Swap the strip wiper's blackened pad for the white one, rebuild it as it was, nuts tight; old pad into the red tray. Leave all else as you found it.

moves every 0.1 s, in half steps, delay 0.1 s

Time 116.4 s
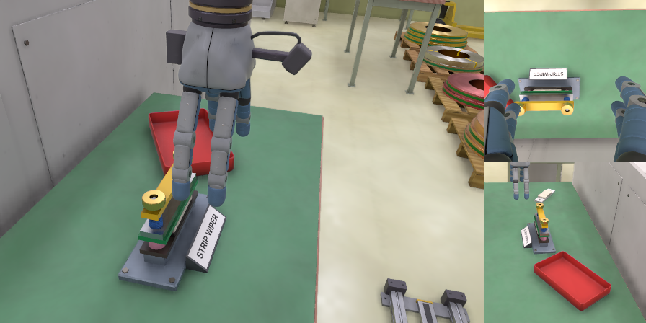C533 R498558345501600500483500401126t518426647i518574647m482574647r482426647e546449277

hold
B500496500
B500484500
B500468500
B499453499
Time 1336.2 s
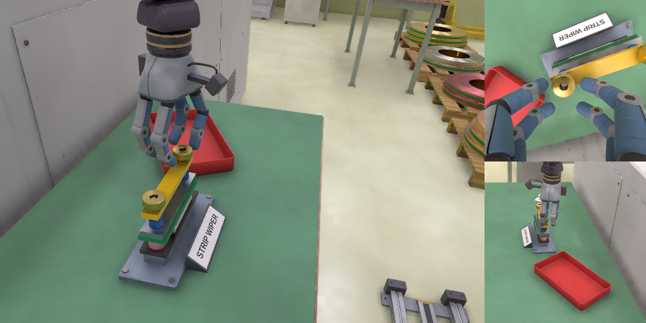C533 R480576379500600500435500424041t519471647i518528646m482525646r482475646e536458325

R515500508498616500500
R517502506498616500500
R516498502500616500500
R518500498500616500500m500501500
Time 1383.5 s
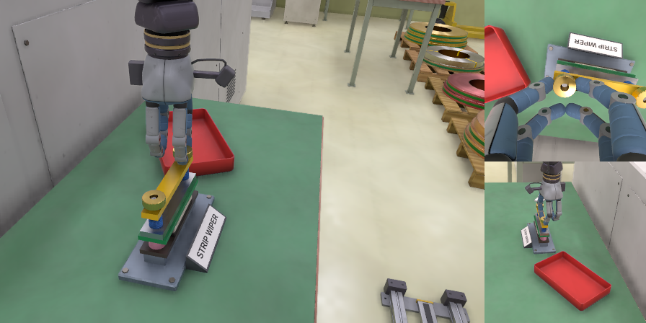C533 R479576375500600500512500401024t520480647i518520646m482507642r482493642e535458324

R505500489500432500500i501491497
R501500494500460500500t499509497i501490497m500502501r500498501
Rt499512496i501487495m500497499r500503499
R500500498t499513495i501485494m500494498r500506498
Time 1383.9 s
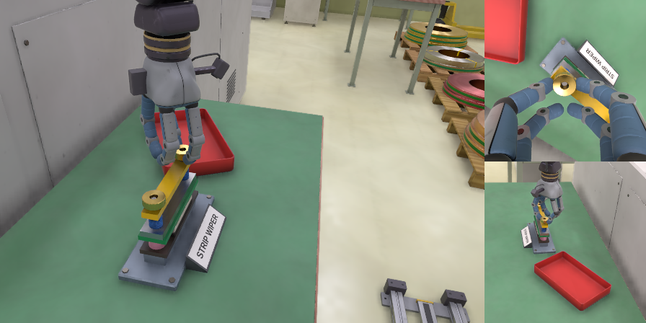C533 R480576373500600500557500418024t519479647i518520646m482510643r482490643e536457322

Rt499514495i501484494
Rt500510496i501488496m500498499r500502499
R500498500498506500500t500503499i500496499m500501500r500499500
R498498502498514500500t500499500i500501500m500502501r500498501
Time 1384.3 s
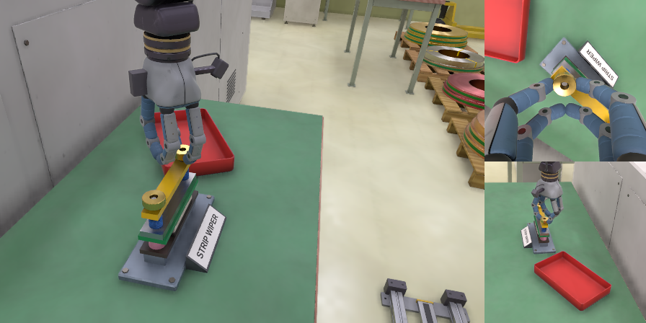C533 R480576373500600500557500418024t519479647i518520646m482507642r482493642e536457322

R498500504500528500500m500502501r500498501
R497500506500546500500t500499500i500501500m500503501r500497501
R497500510500574500500i500501500
R498500514500598500500t500498500i500503500m500504500r500496500
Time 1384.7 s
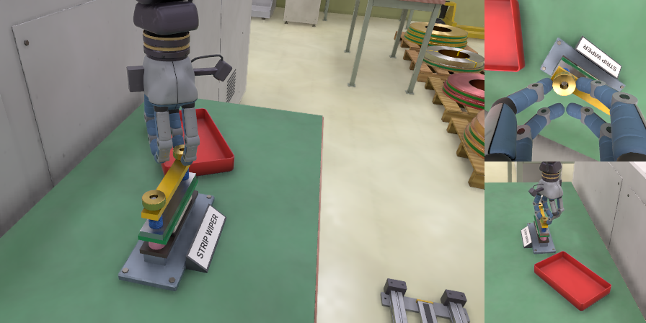C533 R479576375500600500528500404029t519477647i518522646m482510643r482490643e536457323

R500500516500612500500t500494499i500507500m500511501r500489501
R502500518498616500500t500493499m500514502r500486502
R506500517498616500500t500496500i500504500m500514503r500487503
R510502515498616500500r500491502
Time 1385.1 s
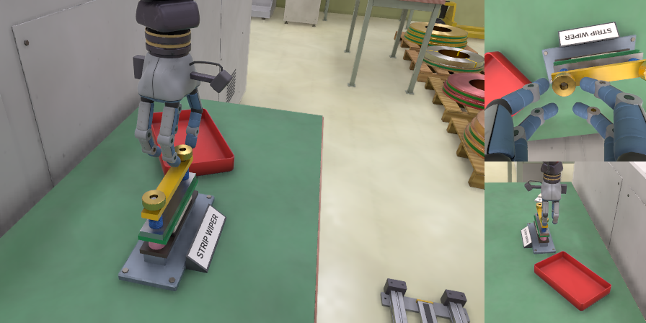C533 R479576378500600500451500413041t519471646i518528646m482522645r482478645e535458325

R514502513498616498500t500501500m500506501
R515500510498616498500t500501500m500503501r500497501
R515500506500616500500
R516500502500616500500
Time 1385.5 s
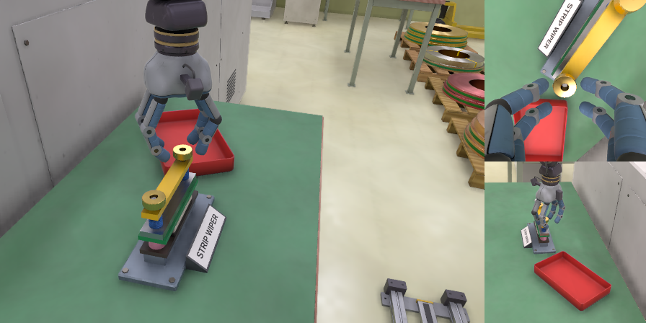C533 R482576380500600500403500476040t519472646i518528646m482528646r482473646e537458326

R518500500500616500500
R518500498498616500500
R515500494498616500500
R513500490498616500500
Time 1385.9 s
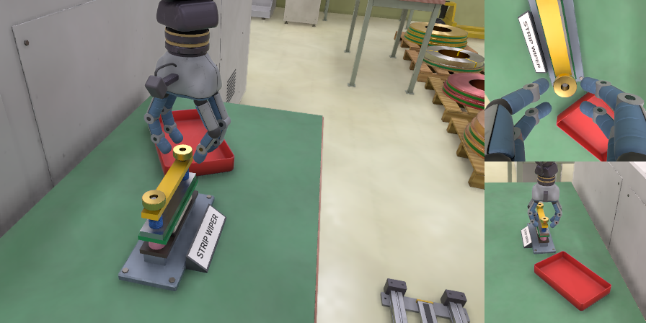C533 R486576380500600500416500554040t519472646i518528646m482528647r482472647e539457325

R511500487500616498500
R510500485500616498500
R506502483498616500500
R502500482498616500500
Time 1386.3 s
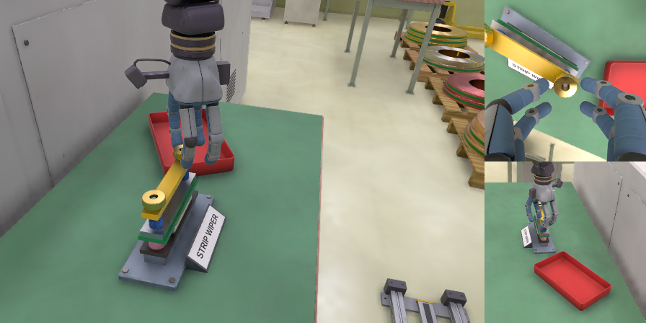C533 R488576377500600500471500596040t519472646i518528646m482528647r482472647e540456324

R498500482498616500500
R496500482500616500500
R492500485500616500500
R488500487498616498500
